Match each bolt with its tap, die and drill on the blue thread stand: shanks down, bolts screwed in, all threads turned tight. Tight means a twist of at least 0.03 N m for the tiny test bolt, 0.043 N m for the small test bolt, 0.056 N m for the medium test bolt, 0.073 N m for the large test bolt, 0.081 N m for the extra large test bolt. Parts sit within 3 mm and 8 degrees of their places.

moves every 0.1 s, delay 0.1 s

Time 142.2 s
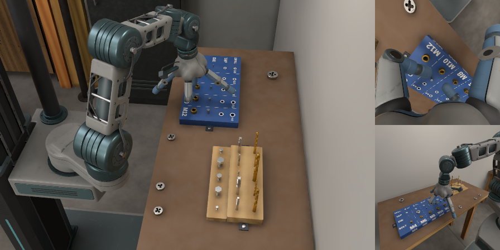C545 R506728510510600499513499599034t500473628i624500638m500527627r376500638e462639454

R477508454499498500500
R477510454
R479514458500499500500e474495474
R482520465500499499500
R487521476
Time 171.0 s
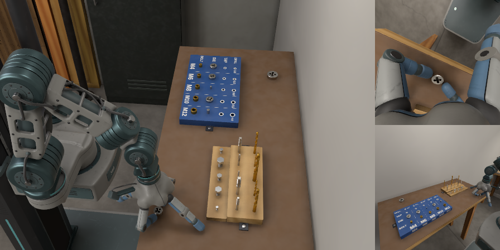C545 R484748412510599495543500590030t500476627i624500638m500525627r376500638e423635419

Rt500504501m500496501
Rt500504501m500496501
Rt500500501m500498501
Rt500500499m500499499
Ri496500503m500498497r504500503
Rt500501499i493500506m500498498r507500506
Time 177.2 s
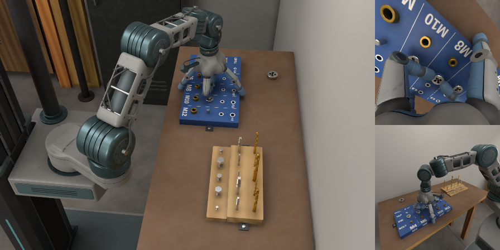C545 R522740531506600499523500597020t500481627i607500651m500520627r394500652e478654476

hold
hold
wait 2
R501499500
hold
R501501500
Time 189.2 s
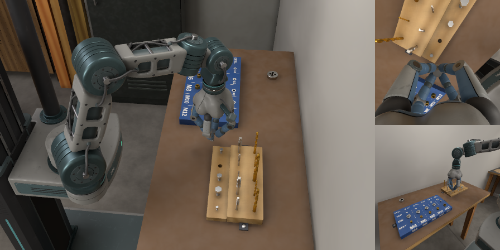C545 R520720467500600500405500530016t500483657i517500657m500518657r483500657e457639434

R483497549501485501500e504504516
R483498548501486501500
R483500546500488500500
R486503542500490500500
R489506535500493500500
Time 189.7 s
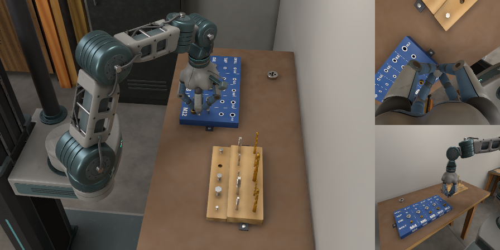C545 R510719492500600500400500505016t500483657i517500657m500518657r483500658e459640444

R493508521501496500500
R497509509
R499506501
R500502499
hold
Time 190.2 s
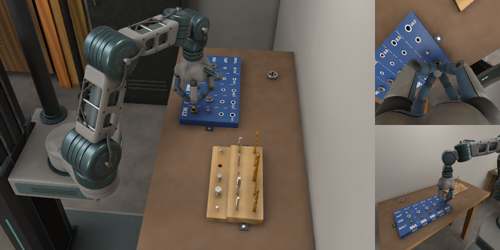C545 R507723503500600500400500498016t500483657i517500657m500518657r483500658e462641449

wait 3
R500500500
hold
hold
R500501500
R500503500
R500504500500499500500
R500505500500498500500
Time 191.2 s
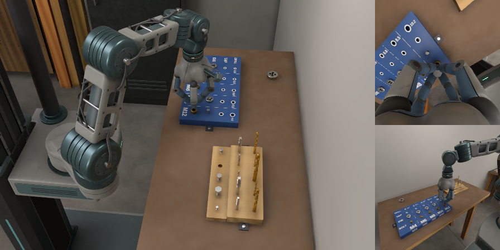C545 R507723503500600500400500498016t500483657i517500657m500518657r483500658e462641449

R500505500500497500500
R500505499500496500500
R500505500500495500500
R500506500500495500500
R500506500500494500500
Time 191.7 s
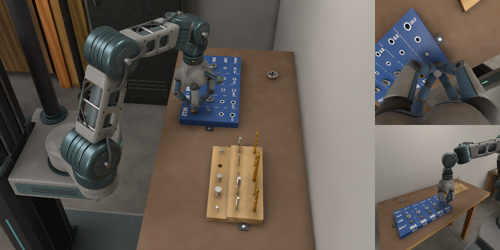C545 R507726502500600500400500492016t500483657i517500657m500518657r483500658e462641450

R500506500500494500500
R500505500500494500500
R500506500500494500500
R500506500500494500500
R500505500500495500500
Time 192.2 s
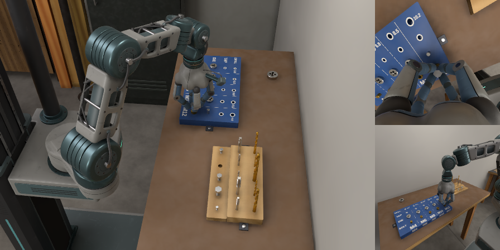C545 R507729503500600500402500481016t500483657i517500657m500518657r483500658e463642450

R500505500500495500500
R500505500500495500500
R499503500500496500500
R500500500500501500500
R500500500500503500500
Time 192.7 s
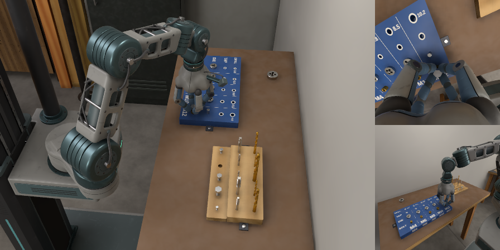C545 R507731503500600500404500472016t500483657i517500657m500518657r483500657e463642451

hold
hold
hold
hold
R499500500500522500500i486500493m499487494r515500492
R499501500500543500500t500509496i485500492m499486493r516500491
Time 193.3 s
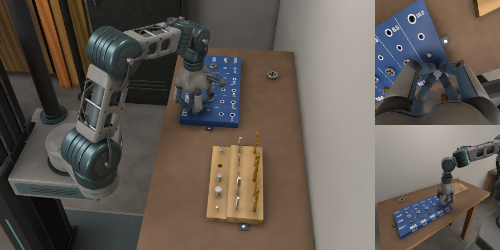C545 R507731502500600500402500478016t500483657i517500657m500518657r483500657e463642451

R499501500500552500500m499486493
R500501500500553500500i484500492m499486493
R500501500500554500500m499486493
R500500500500554500500m499486493
R500500500500553501500e500505501
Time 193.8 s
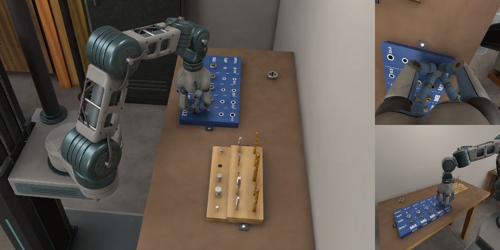C545 R507731502500600500426500567016t500483657i516500657m500518657r483500657e463642451

R500501500500553501500
R500501500500554500500
R500501500500554500500
R500500500500553500500
R500500500500553500500
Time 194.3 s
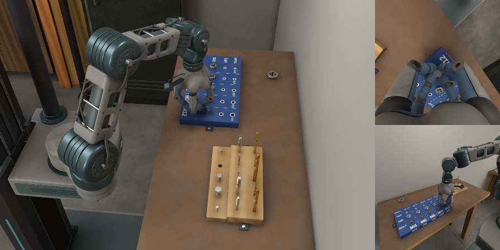C545 R507732502500600500514500599016t500483657i516500657m500518657r483500657e462643451

R500501500500554500500
R500501500500554500500e499504501
R500500500500553500500
R500500500500553500500
R501501500500553500500
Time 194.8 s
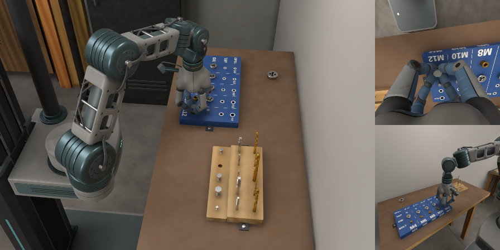C545 R507732503500600500590500544016t500483657i516500657m500518657r483500657e462644451

R500501500501554500500
R500500499501554500500
R500500499500553500500e498504500
R500501499500553500500
R500500499500554500500
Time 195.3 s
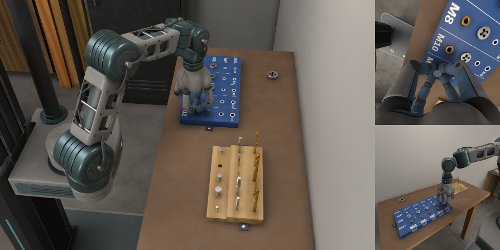C545 R507732503500600500587500450016t500483657i516500657m500518657r483500657e462644451

R500501499500554500500
R500501499500553500500
R500500499500553500500
R500500499500554500500e498503500
R500501499500554500500
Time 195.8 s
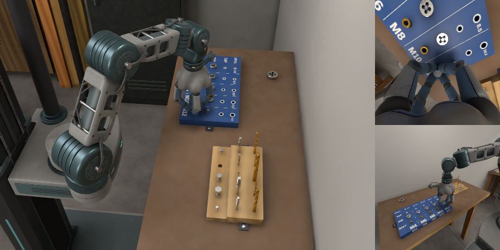C545 R507732503500600500507500400016t500483657i516500657m500518657r483500657e462645451

R500501499500550500500t500507497i488500494m499489495r512500494
R500501500500531500500t500502499i496500498m500496498r504500498
R499500500500512500500t500499500i501500500m500501500r499500500
Rt500497500i503500500m500503500r497500500
Rt500495500i505500500m500505500r495500500
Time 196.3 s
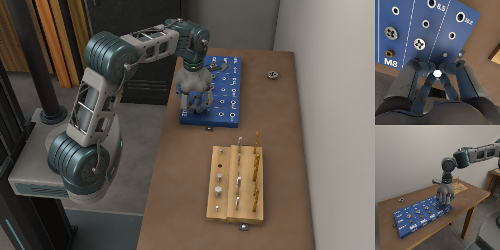C545 R507732503500600500451500413019t500481658i518500658m500519657r482500657e461646451

Rt500495500i507500500m500506500r494500500
Ri505500500m500503500r496500500
hold
hold
hold
R500500500500496500500
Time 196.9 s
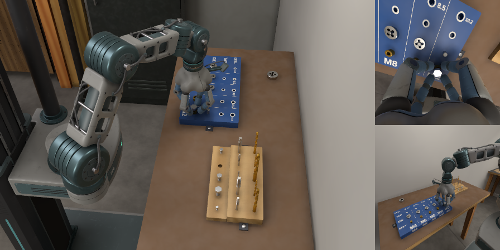C545 R507732503500600500451500413029t500476658i524500658m500524657r476500657e461646451

R500500500500477500500
R500500499500456500500
R500500500500445500500e500500500
R500500500500443500500
R500500500500443500500
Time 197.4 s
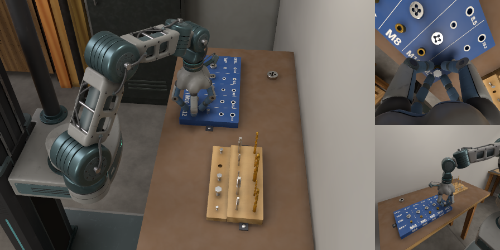C545 R507732503500600500513500401029t500476658i524500658m500524657r476500657e461645451

R501500500500443500500
R501500500500443500500
R500500500500443500500
R499500500500443500500e499501500
R500499500500443500500
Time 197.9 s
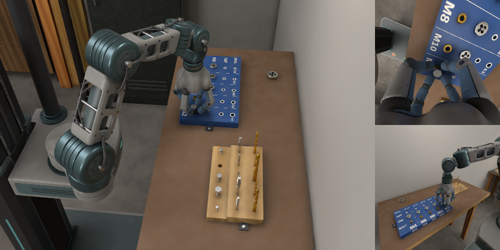C545 R507732503500600500592500461029t500476658i524500658m500524657r476500657e462644451

R500499499500442500500
R500500500500442500500
R500500500500443500500
R500500500500443500500
R500500500499443500500
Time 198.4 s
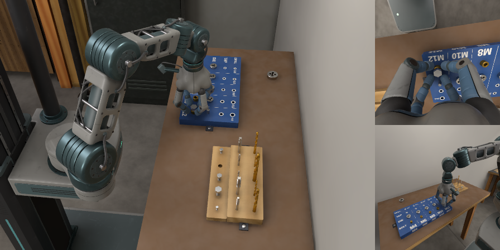C545 R507732502500600500579500561029t500476658i524500658m500524657r476500657e462643450

R500500501499443500500e499501501
R500500500500443500500
R500500500500443500500
R500500500500443500500
R500499501500443500500
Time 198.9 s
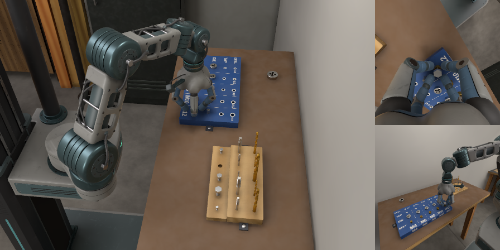C545 R507732502500600500487500599029t500476658i524500658m500524657r476500657e463643451

R500499499500443500500
R500500500500443500500
R500500500500443499500
R499500500500443499500e498501500
R500500500500443500500
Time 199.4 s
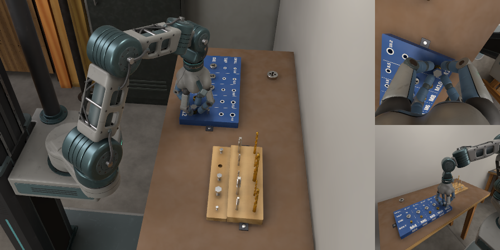C545 R507732503500600500408500539029t500476658i524500658m500524657r476500657e463641451

R500500500500443500500t500505500i494500500m500496500r505500500
R500500500500443500500
R499499500500446500500t500505500i494500500m500496500r505500500
R500499500500466500500t500505500i494500500m500496500r505500500
R501500500500487500500t500505500i499500499m500496500r505500500
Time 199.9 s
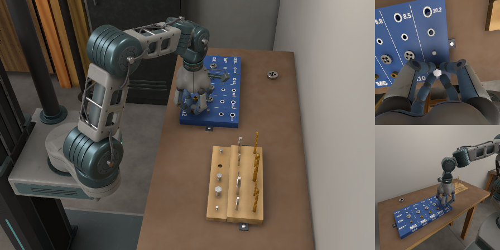C545 R507731502500600500417500444020t500481658i520500658m500520657r481500658e463641451

Rt500500499m500496500r500500499
Rt500503499i495500498m500498499r504500498
Rt500507496i488500495m500492496r510500495
Rt500511495i484500493m500487493r515500493
R499500500500504500500t500511494i483500492m500486492r516500492
R499500500500524500500t500510495i484500492r516500492
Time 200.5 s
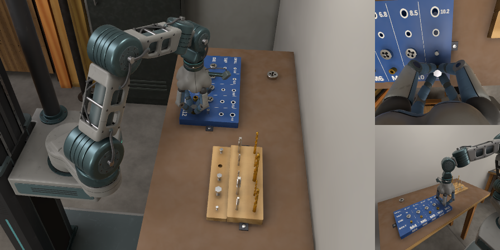C545 R507732503500600500420500440015t500483657i517500657m500518657r482500657e464641451

R499500500500545500500e498502499
R499500500500555500500m500487493
R499500500500557500500
R500500500500557500500
R500500500500557500500
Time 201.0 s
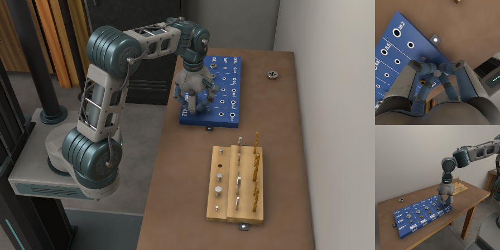C545 R507732502500600500402500521015t500483657i517500657m500517656r483500657e463642451

R500500500500557500500e498504500
R500500500500557500500
R500500500500557500500
R500500500500557501500
R500500500500558500500
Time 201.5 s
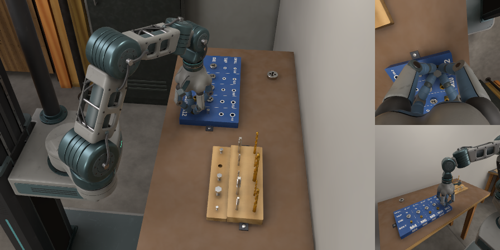C545 R507732502500600500469501595015t500484657i517500657m500517656r483500657e463643451

R500500500500558500500
R500500500500557500500
R500500500501557500500e498504499
R500500500501557500500
R500500500500557500500
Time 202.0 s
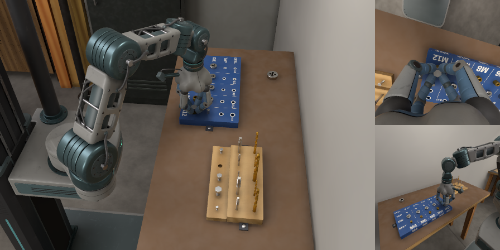C545 R507732503500600500567500574015t500484657i517500657m500517657r483500657e462643451

R500500500500557500500
R500500500500557500500
R500500500500557500500
R500500500500557500500e498504500
R500500499500558500500
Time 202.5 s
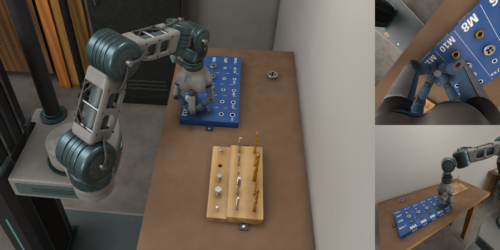C545 R507732503500600499598500480015t500484657i517500657m500517656r483500657e462644451

R500500499501558500500
R500500499500557500500
R500500499500557500500
R500500500500557500500
R500500499500557500500e497504500
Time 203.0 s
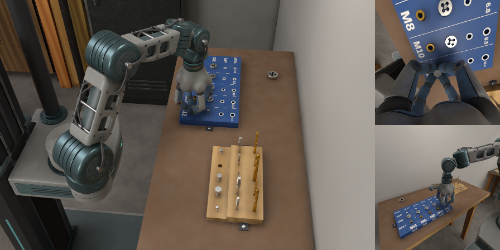C545 R507732503500600500531500405015t500484657i517500657m500517656r483500657e462645451

R500500499500557500500
R499500500500554500500t500507497i489500495m500490495r512500494
R499500500500534500500t500503499i496500498m500497498r504500498
R499499500500513500500t500499500i501500500m500501500r499500500
Rt500497500i503500500m500503500r497500500
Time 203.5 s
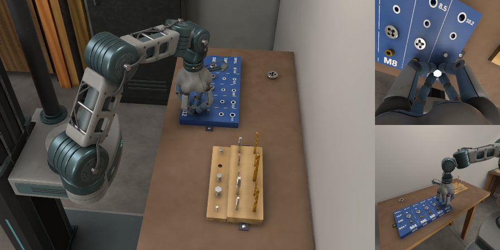C545 R507732503500600500451500413016t500483658i518500658m500518657r482500657e461646451

Rt500495500i505500500m500505500r495500500
R500500500t500494499i506500499m500506500r494500499
Rt500496500m500503501r496500500
Ri502500500
R500500500500496500500
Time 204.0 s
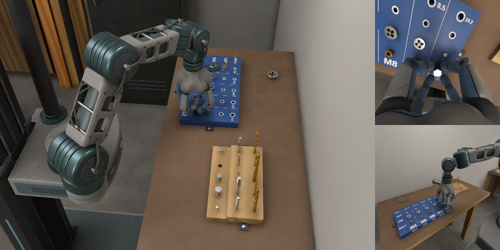C545 R507732503500600500451500413028t500476657i524500657m500524657r476500657e461646451

R500500500500477500500
R500500500500456500500
R500500500500445500500
R500500499500443500500e500500500
R500500500500443500500
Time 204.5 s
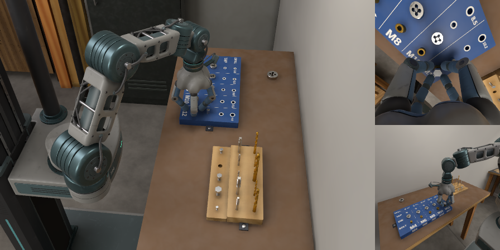C545 R507732503500600500513500401028t500476657i524500658m500523658r476500657e462645451

R500500500500443500500
R500500500500443500500
R500500500500443500500
R500500500500443500500
R500500500500442500500e500501500
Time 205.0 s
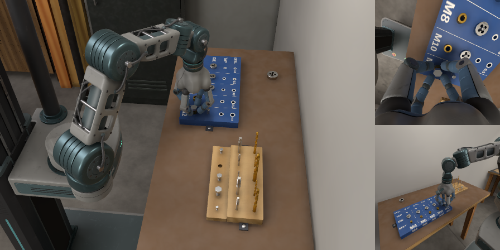C545 R507732502500600500592500461028t500476657i524500658m500523658r476500657e462644451

R500500500500442500500
R500499499500443500500
R500500500500443500500
R500500500500443500500
R500500500500443500500
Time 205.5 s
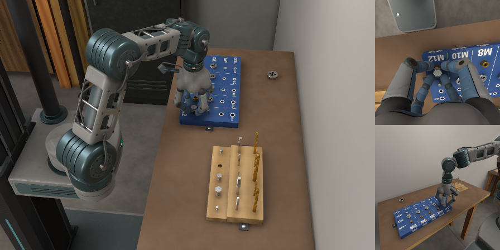C545 R507732502500600500579500561028t500476657i524500658m500523658r476500657e462643451

R501500500500443500500
R500500501500443500500e500502501
R499500500500443500500
R499500499500443499500
R500500500500443499500
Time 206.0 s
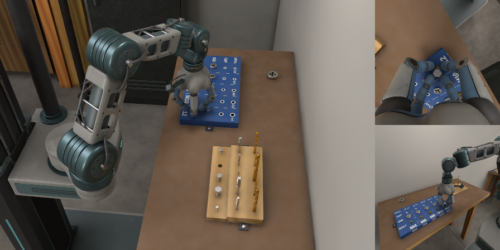C545 R507732502500600500487500599028t500476657i524500658m500523658r476500657e463643451

R500500501499443500500
R500500500499443500500
R500500500500443500500
R500499499500443500500
R500499500500443500500e499501500
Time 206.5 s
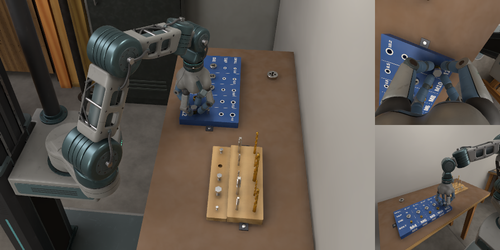C545 R507732502500600500408500539028t500476657i524500658m500523658r476500657e463642451

R500500500500443500500t500505500i495500500m500495500r505500500
R500500500500443500500
R500500500500447500500t500505500i495500500m500495500r505500500
R500500500500466500500t500505500i495500500m500495500r505500500
R500500499500487500500t500505500i495500500m500494500r505500500
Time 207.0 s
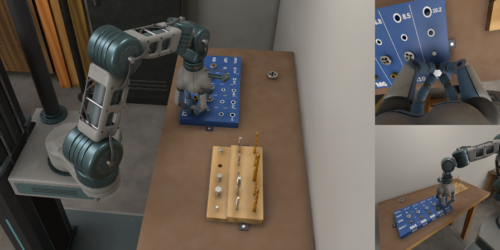C545 R507732503500600499417499444019t500481658i520500658m500519658r481500657e463641451

Rt500500499i499500500m500497500r501500500
Rt500504498i494500497m500494497r506500497
Rt500508495i488500493m500488493r512500493
Rt500511494i484500491m500485491r516500491
R500500500500504500500i485500492
R500499500500523499500t500510495
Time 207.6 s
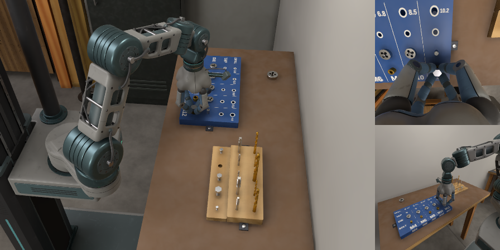C545 R507732502500600499420499440014t500483657i517500657m500516657r482500657e464641451

R500499500500544499500
R500499500501555500500
R500499500501557500500e498504499
R500499500500557500500
R500499500500557500500
